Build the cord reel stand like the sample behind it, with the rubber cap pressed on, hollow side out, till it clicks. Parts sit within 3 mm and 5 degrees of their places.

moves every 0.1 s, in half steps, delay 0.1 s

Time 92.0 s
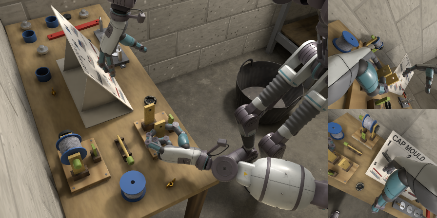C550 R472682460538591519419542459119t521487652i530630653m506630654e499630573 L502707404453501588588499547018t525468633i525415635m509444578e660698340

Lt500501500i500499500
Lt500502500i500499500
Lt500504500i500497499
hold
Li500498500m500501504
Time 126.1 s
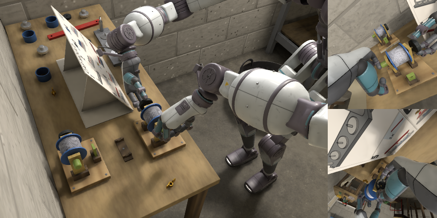C550 R488702429548501412500600501041t521525653i530587655m505587655e523696572 L513705395500600500588500547019t524470634i525414635m509446593e612613328

R503500495
R501500496
R500500498
hold
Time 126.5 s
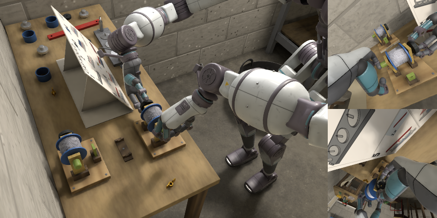C550 R488703427548501412500600501042t521524653i530587655m505587655e523697571 L513705395500600500588500547019t524470634i525414635m509446593e612613328

hold
Rt500515497i499492498m501494497
Rt501524495i499486497m501491497
Rt503537489i499477494m501486495
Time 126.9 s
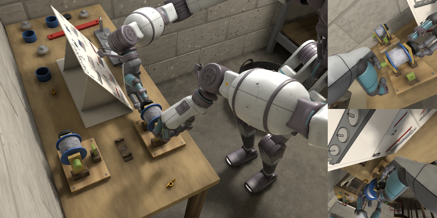C550 R488702427548501412500600501042t521524653i530587655m505587655e523697571 L513705395500600500588500547019t524470634i525414635m509446593e612613328

R500500498t504541487i499475493m501485495
Rt504542486i499473492m501483494 L500500502
R503500495 L499500504
R504500493 L499500504
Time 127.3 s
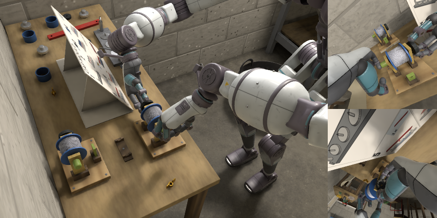C550 R489702427548501412500600501040t521526653i529587655m506587654e523697570 L513705396500600500588500547019t524470634i525414635m509446593e612613328

R504500491 L499500504
R507500489 L501500506
R507500487 L500500508i500501501
R510500486 L498500510
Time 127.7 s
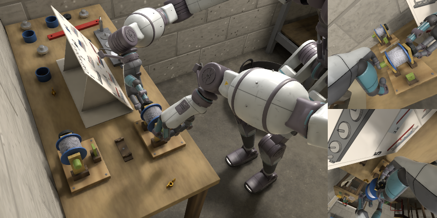C550 R489702426547501412500600501040t521526653i529587655m506587654e523697570 L513705396500600500588500547020t524470634i525413635m509446593e612613328

R511500482 L497500512
R513500479 L497502514
R514500477i500472491m501484495 L496502516i500502499
R516500477 Li501503499
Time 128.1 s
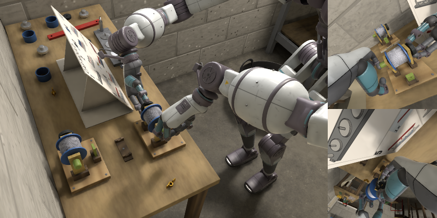C550 R489702425547501412500600501040t521526653i529587655m506587654e523697569 L514705396500600500587500549020t524470634i525413636m509446593e612613328

L494500517
R515500479
L494500515i501504498
hold
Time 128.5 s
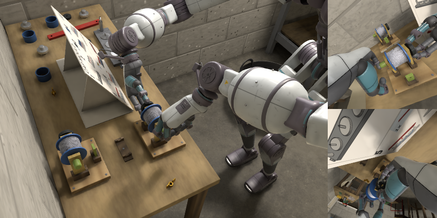C550 R489702425547501412500600501040t520525653i530586654m506587654e523697569 L514705396500600500587500549020t524470634i525413636m509446593e612613328

R515500481 Li501505498
R512500484 L495500511
R509500490 L496500507e495490503
R507500496 L497500503
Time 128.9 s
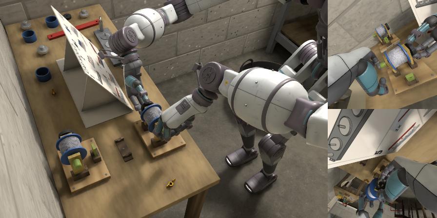C550 R489702425547501412500600501040t520525653i530586654m506587654e523697569 L514705396500600501587500549019t524470634i525414635m509446593e612613328

R504500501 L498500501
R501500502 L500500500
R499498504 L500498498
R499498504 L501500494
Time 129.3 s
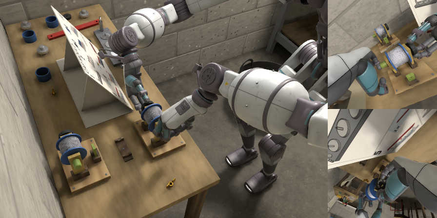C550 R489703426547501412500600501040t520525653i530586654m506587654e523697570 L513705396500600501588500548018t524470634i526416634m509446593e612612328

R497500505t504537489i500477493m501486496 L504500491i500499500
R496500507t503530493i500481495m501488497 L507500487i500498501
R496500507 L507500487i499497501
R499500506 L507500489
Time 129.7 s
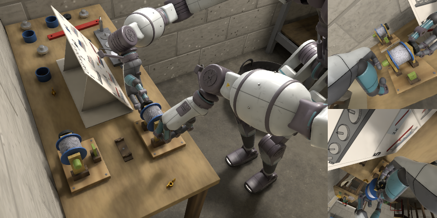C550 R489702427548501412500600501041t520525653i531586654m506587655e523697570 L514705394500600500588500547018t524470634i526416634m509446593e614612327

R497500503 L504500493
hold
Rt504533491i499480494
R500500502t504535490i499478494m500487495
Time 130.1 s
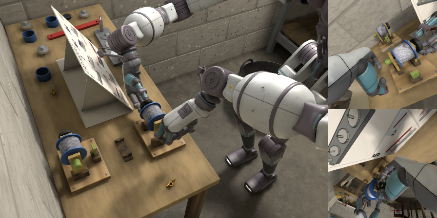C550 R488702427548501412500600501041t520525653i531586655m506587655e523696571 L515705392500600500588500547019t524470634i525414635m509446593e616613326

Rt505537489i499477493m500486495
Rt505538489i498476493m500485495
Rt504536489i498477493m501486495
R500500498t504533491i499479494m501487496
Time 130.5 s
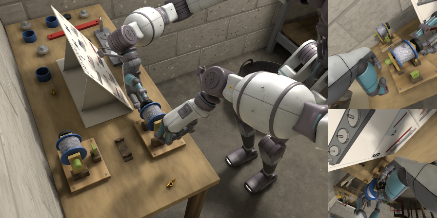C550 R488702427548501412500600501040t521525653i531586655m505587655e523696571 L515705392500600500588500547019t524470634i525414635m509446593e616613326

R503500495t503532492i500480495m501488496
R504498493t503527493i500482495m501489496
R504498491t502522495i499486496m501491497
R504500491t502521496i499487497
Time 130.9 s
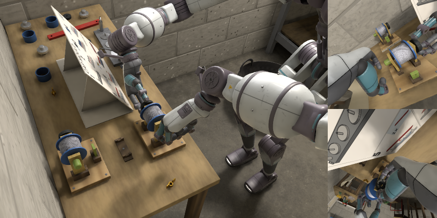C550 R489702427547501412500600501041t521525653i531586655m506587655e523697570 L515705393500600500588500547019t524470634i525414635m509446593e616613326

R504500493
Rm500492498
hold
hold
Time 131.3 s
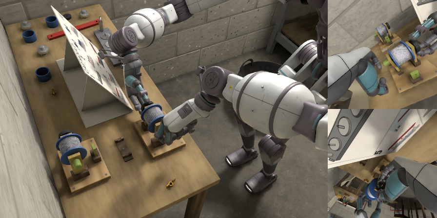C550 R489702425548501412500600501041t521524653i530587655m505587655e523697569 L515705392500600500588500547019t524470634i525414635m509446593e616613326

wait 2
R499500504
R499500506
hold
R498500501t501520496
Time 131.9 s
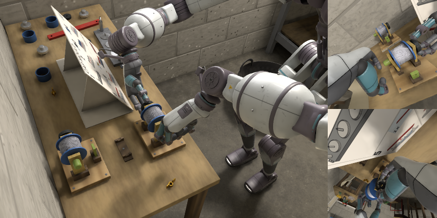C550 R489703426548501412500600501041t521525653i530587655m505587655e523697570 L515705392500600500588500547019t524470634i525414635m509446593e616613326

hold
hold
hold
hold
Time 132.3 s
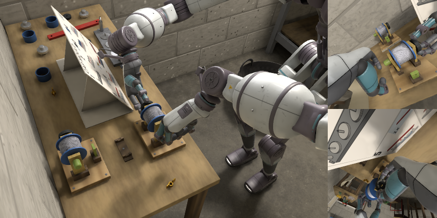C550 R489703426548501412500600501041t521525653i530587655m505587655e523697570 L515705392500600500588500547019t524470634i525414635m509446593e616613326

Rt501513498i499492498m501494498
Rt500503500i500498500m500499500
Rt500499500i500501500m500501500
hold
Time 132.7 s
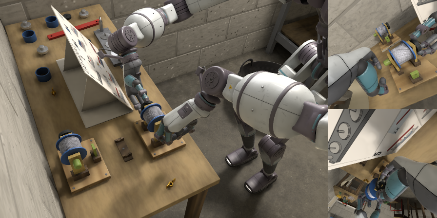C550 R489703426548501412500600501043t521523654i530587655m505587655e523697570 L515705392500600500588500547019t524470634i525414635m509446593e616613326

Ri500501500m500501500
Rt500499500i500501500m500501500
Rt500496500i500503500m500504500
Rt500493499i500508499m500509499
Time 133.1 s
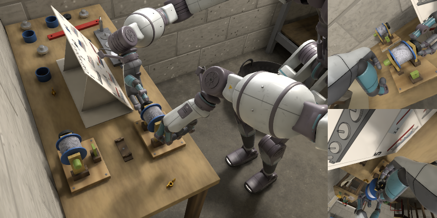C550 R489703426548501412500600501047t521522654i530590655m505589655e523697570 L515705392500600500588500547019t524470634i525414635m509446593e616613326

Rt500492499i500511499m500511499
Rt500495500i500508500
Rt500499500
Rm501501500
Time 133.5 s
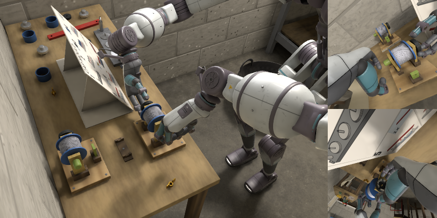C550 R489702426548501412500600501065t521514653i530600654m505600654e523697570 L515705392500600500588500547019t524470634i525414635m509446593e616613326

R500500502 L503496497
R498500508 L512484486
R492498515e499498504 L524468469e547480485
R485498529e501490523 L543444449e582470477
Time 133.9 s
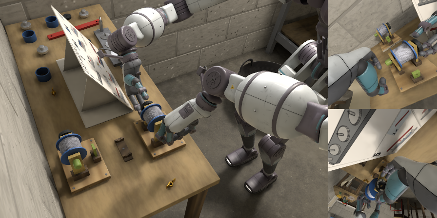C550 R488703427548501412500600501064t521515653i530600655m506601654e523697570 L516703391500600500588500547019t524470634i525414635m509446593e617612326

R479496544 L552432439e604470472
R476490558 L544440447e590478479
R478478563 L529462466e556488489
R485458560 L512484484e526490496
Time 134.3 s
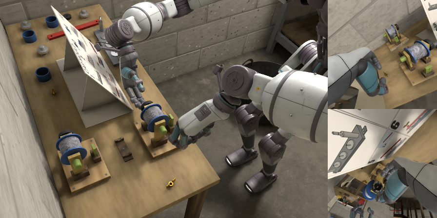C550 R484701436547501412500600501064t521515653i530600655m506601654e524694576 L526691380499600500588501547019t524470634i525414635m509446593e635607321

R496444550 Le506496499
R504450534
R505464520
R504484507
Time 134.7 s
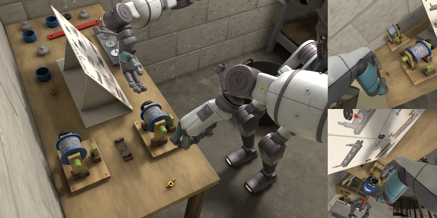C550 R483691446547501412500600501064t521515653i530600655m506601654e524689584 L526690379500600500588500547019t524470634i525414635m509446593e638606321

hold
hold
hold
hold
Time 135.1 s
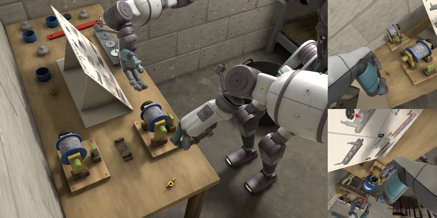C550 R484690446548501412500600501064t521515653i530600655m506601654e524688585 L526690379500600500588500547019t524470634i525414635m509446593e638606321

hold
hold
hold
R500500500
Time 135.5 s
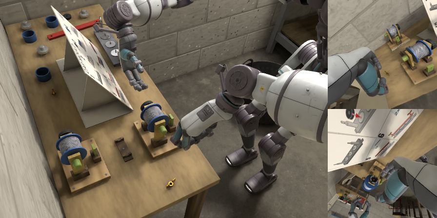C550 R484690446548501412500600501064t521515653i530600655m506601654e524688585 L527690379500600500588500547019t524470634i525414635m509446593e638606321

hold
hold
hold
hold
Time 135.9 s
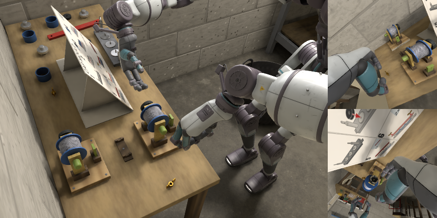C550 R484690446548501412500600501064t521515653i530600655m506601654e524688585 L526690379500600500588500547019t524470634i525414635m509446593e638606321

done
